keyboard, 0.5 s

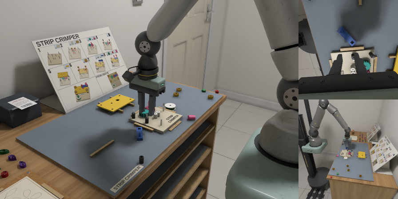R -3 400 763, -1 100 0, -82 -1 57, 29. Base. Camera 486, 1 43 90, 100 -1 0

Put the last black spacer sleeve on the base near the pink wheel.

> a8 f13 s109
